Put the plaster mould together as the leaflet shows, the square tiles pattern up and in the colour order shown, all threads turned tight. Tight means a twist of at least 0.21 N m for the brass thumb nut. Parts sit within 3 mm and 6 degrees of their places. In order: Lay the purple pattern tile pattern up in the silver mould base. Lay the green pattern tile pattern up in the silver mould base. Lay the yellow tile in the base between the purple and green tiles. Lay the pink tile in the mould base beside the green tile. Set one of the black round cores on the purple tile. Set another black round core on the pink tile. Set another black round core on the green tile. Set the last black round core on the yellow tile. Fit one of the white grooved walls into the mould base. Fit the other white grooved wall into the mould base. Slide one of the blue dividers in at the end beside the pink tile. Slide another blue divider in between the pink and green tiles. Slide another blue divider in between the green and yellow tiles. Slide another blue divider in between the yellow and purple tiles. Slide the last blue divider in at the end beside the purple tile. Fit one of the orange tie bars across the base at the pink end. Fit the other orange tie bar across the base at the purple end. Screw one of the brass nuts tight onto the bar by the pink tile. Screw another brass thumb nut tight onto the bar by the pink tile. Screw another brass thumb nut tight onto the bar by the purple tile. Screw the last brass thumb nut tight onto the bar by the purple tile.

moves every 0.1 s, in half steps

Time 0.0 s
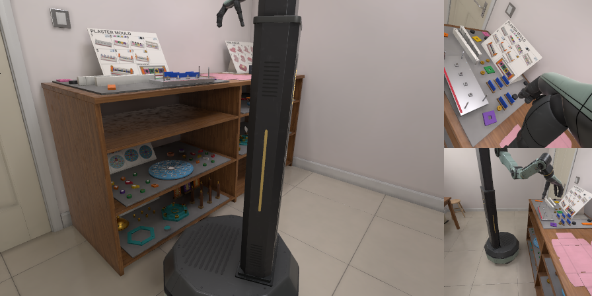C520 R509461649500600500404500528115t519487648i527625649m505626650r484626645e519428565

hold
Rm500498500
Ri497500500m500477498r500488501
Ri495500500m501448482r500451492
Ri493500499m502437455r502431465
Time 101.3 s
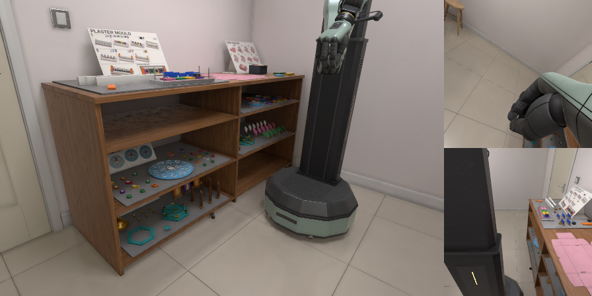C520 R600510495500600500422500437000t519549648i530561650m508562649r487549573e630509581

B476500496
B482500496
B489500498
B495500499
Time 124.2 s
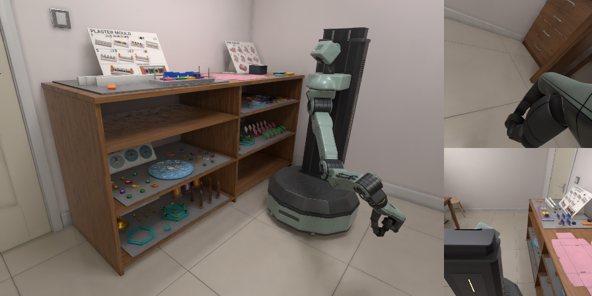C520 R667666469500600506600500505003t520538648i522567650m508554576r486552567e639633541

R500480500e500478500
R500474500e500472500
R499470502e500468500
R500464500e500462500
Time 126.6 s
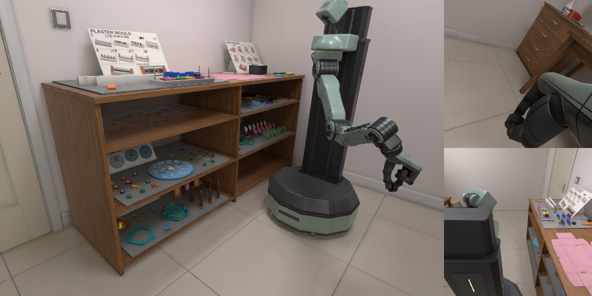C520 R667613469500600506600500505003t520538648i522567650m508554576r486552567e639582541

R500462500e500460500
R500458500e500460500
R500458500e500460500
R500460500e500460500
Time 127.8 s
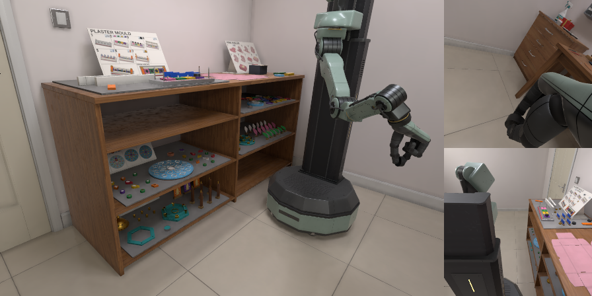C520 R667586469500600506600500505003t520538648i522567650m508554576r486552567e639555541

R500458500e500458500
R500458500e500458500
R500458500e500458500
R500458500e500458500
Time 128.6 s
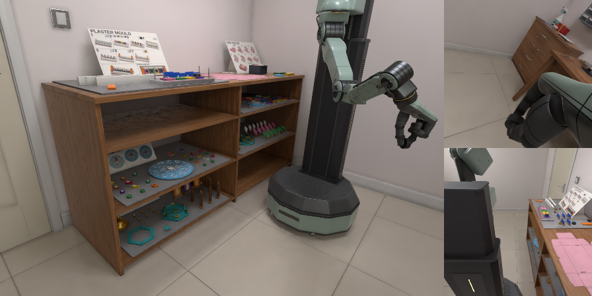C520 R667569469500600506600500505003t520538648i522567650m508554576r486552567e639537541

R500480500e499478502
R499486502e500488500
hold
hold
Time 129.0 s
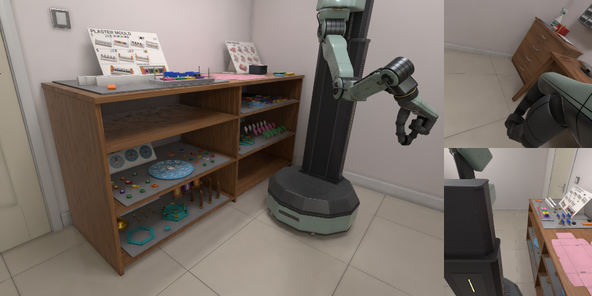C520 R667567469500600506600500505003t520538648i522567650m508554576r486552567e639534542

hold
R500494500
R500486500e500486500
R500476500e500474500
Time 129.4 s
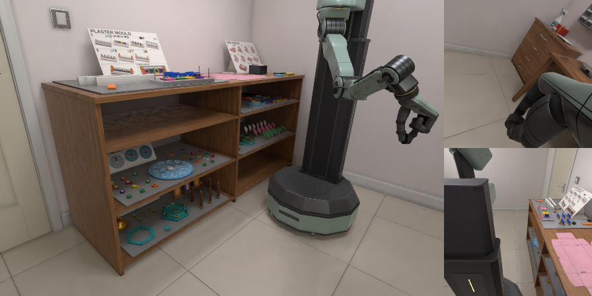C520 R667565469500600506600500505003t520538648i522567650m508554576r486552567e639533541

R500468500e500466500
R500460500e500462500
R500450500e501458498
R500450500e501458498
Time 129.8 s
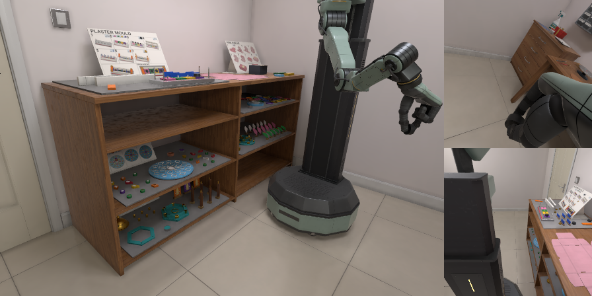C520 R667555469500600506600500505003t520538648i522567650m508554576r486552567e639524541

R500454500e501458498
R500458500e500458500
R500460500e500458500
R500460500e500458500
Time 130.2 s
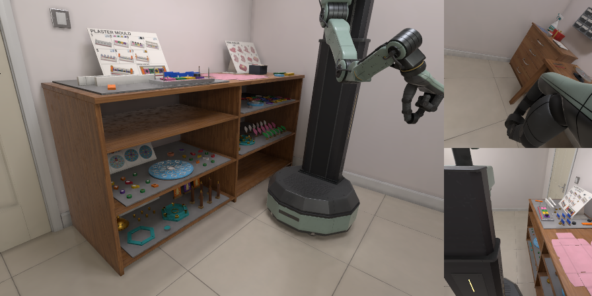C520 R667546469500600506600500505003t520538648i522567650m508554576r486552567e639515541

R500458500e500458500
R500456500e500458500
R500458500e500460500
R500462500e500462500
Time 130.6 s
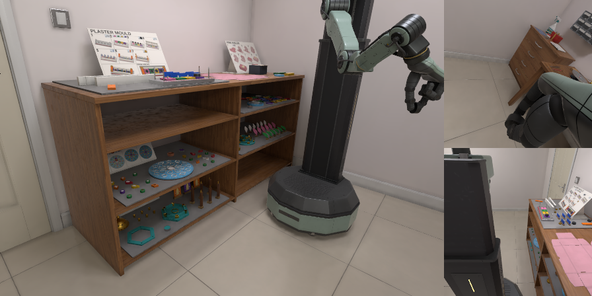C520 R667537469500600506600500505003t520538648i522567650m508554576r486552567e639506541

R500462500e500462500
R500462500e500462500
R500462500e500462500
R499462502e500462500
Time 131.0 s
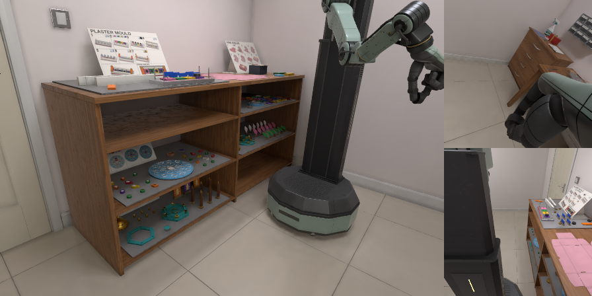C520 R667529469500600506600500505003t520538648i522567650m508554576r486552567e639497541

R499462502e500460500
R500458500e500458500
R500458500t501516495e500458500
R500458500e500458500
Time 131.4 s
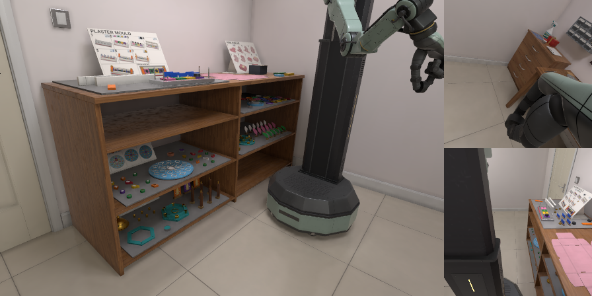C520 R667519469500600506600500505003t519538648i522567650m508554576r486552567e639488541

R500462500e500460500
R500468500e501462503
R500478500e501470503
R500488500
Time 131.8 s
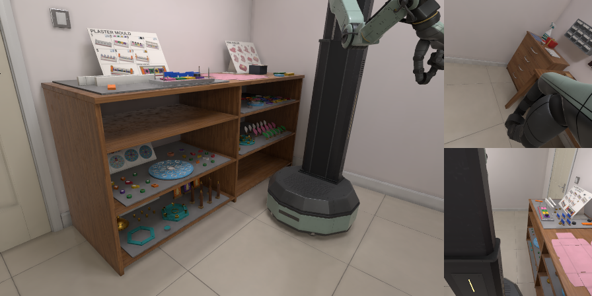C520 R667514469500600506600500505003t519538648i522567650m508554576r486552567e639480541

hold
hold
R500498500
hold
hold
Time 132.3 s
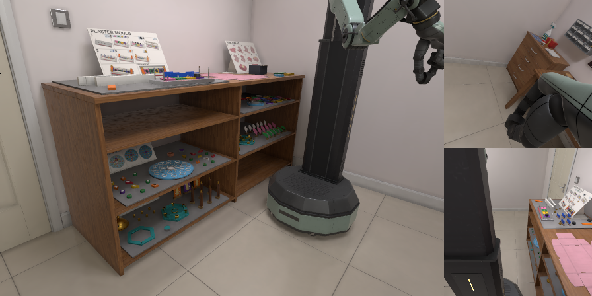C520 R667513469500600506600500505003t519538648i522567650m508554576r486552567e639480541

B502500499
B509500496
B518500491
B527500487
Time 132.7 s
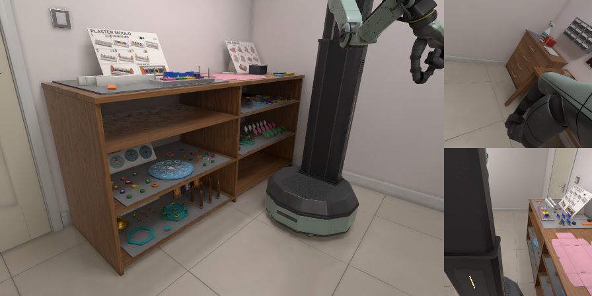C520 R661513465500600505600500503003t519538648i522567650m508554576r486552567e635480539

B535499484
B542499481
B548499479
R497500501 B553499477
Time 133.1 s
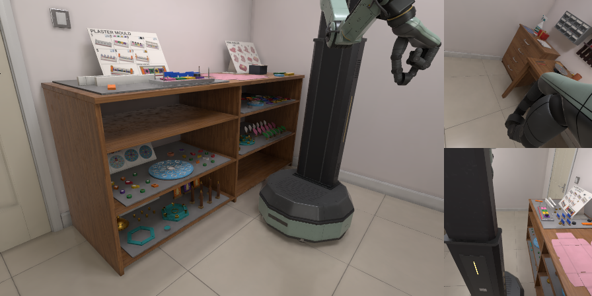C520 R636513451500600506600500497003t519538648i522567650m508554576r486552567e617480527

B557499475
Rt503516495i502487495 B559499473
B560498472
B559498472
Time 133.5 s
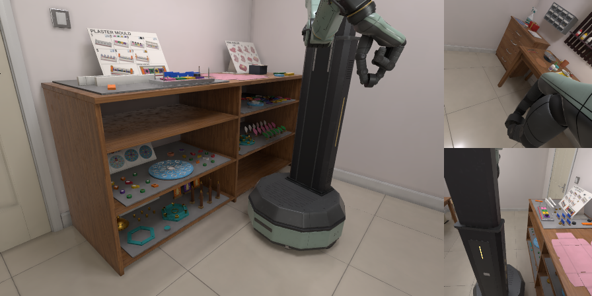C520 R601514435501600506599500488003t519538648i522567650m508554576r486552567e589480513

B558499475
B554499477
B549499477
B544499480
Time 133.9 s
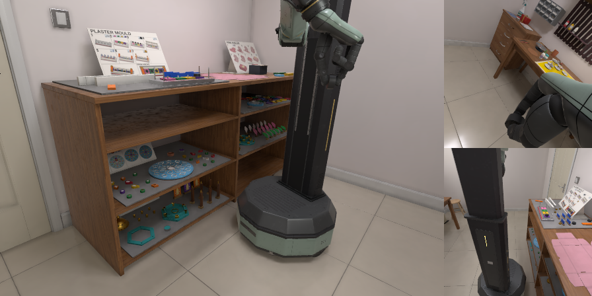C520 R570514423501600506598500481003t519539648i522567650m508554576r486552567e563480501

B537499484
R503496502 B529499487
B521500492
B512500496
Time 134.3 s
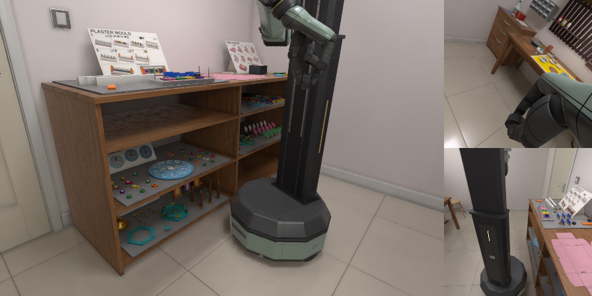C520 R555513417502600506598499478003t519539648i522567650m508554576r486552567e548480495

B504500497
R503498502 B500500495
B500500490
B501500483
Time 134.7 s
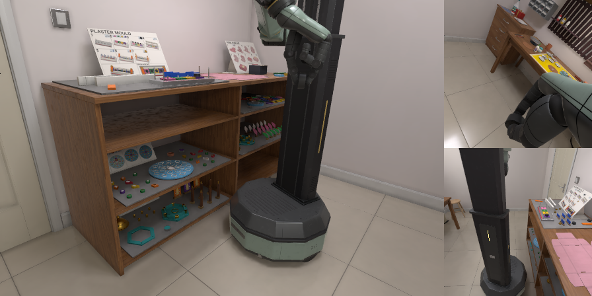C520 R552513418501600505597500476003t519539648i522567650m508554576r486552567e546480495

B502500478
R496502500 B503500473
B504500468
R499498502 B504500463
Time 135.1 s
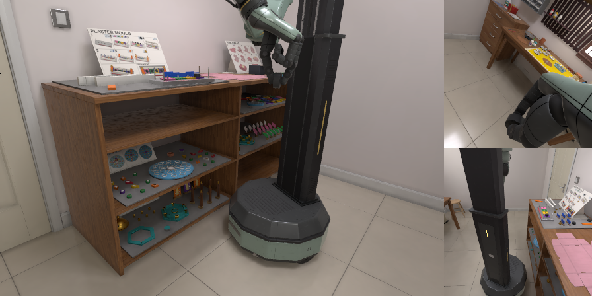C520 R536514421502600505595500467003t519539648i522567650m508554576r486552567e538480498

B504500458
B505500453
B505500450
B506499446
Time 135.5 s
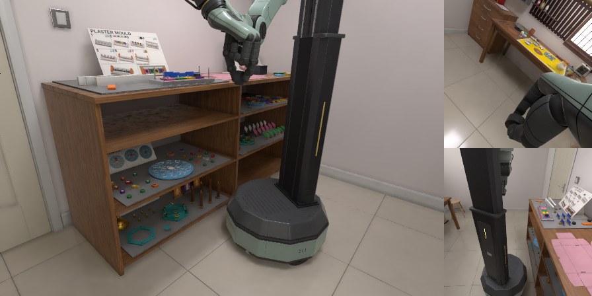C520 R511513430503600505589500454003t519539648i522567650m508554576r486552567e525480505

B506499442
B506499440
R499500502 B507499438
B507499435
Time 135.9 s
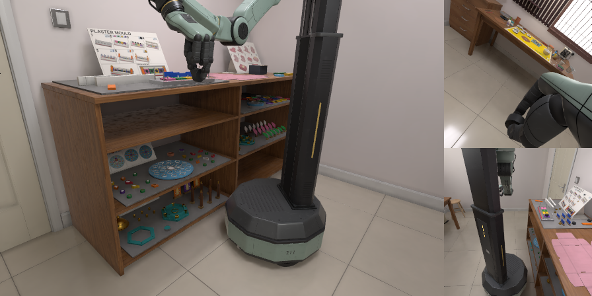C520 R481513446504600504578500438003t519539648i522567650m508554576r486552567e510480517

B507499433
B507499432
B507499432
R500498500 B507499432
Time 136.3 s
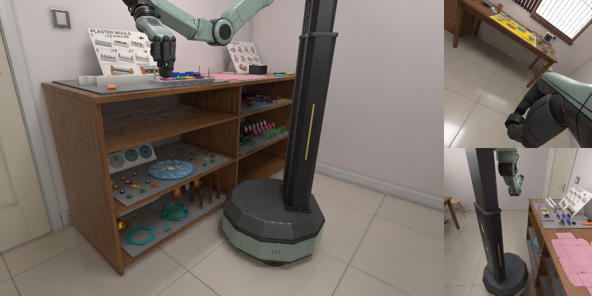C520 R452514470505600504563500423003t519539648i522567650m508554576r486552567e495480534

B507499432
B507499433
B507499434
B507499436
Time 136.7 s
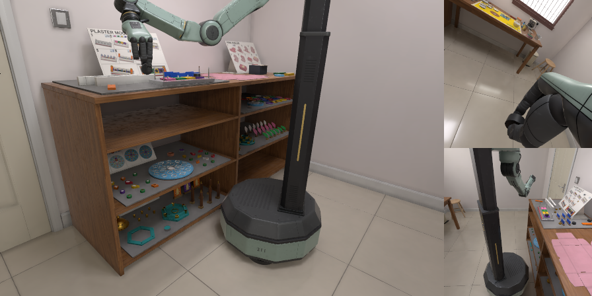C520 R429513500505600502546500411003t519539648i522567650m508554576r486552567e484480553

B506499438
B506499440
B506499443
B505499447
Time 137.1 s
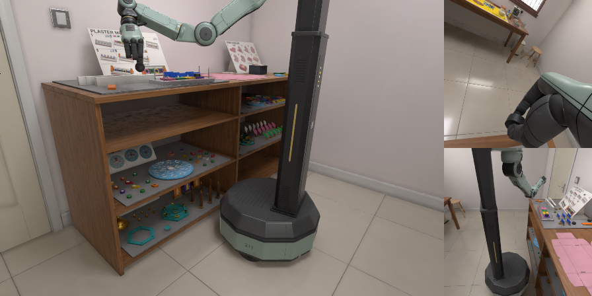C520 R414513529506600501529500404003t519539648i522567650m508554576r486552567e478480571

B505499451
B505499455
B504499460
R501500498 B503499465
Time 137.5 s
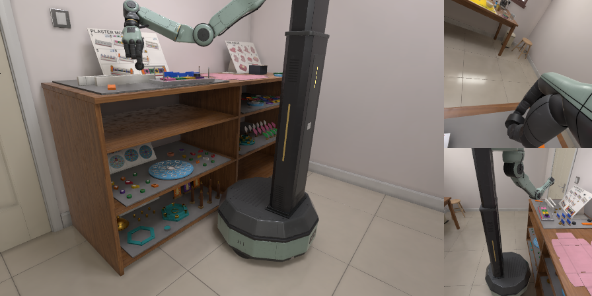C520 R407513552506600501516500401003t519539648i522567650m508554576r486552567e476480586

B503499469
B502499474
B502499480
B501499485
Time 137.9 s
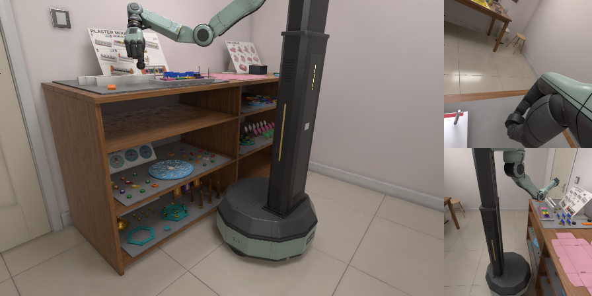C520 R404513564506600500509500400003t519539648i522567650m508554576r486552567e476480594

R501500498 B501499491
hold
hold
R500502500 B500500500
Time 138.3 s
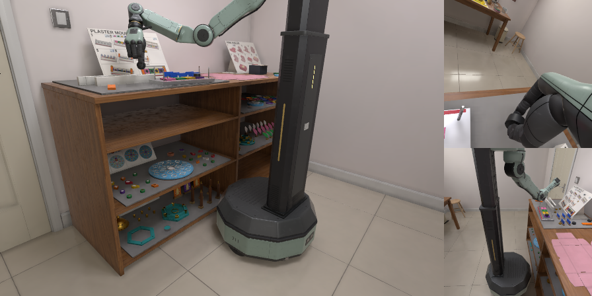C520 R404513566506600500508500400003t519539648i522567650m508554576r486552567e476480596

R500512500
R500526500498500499500
R502540501
R501546503497498501500
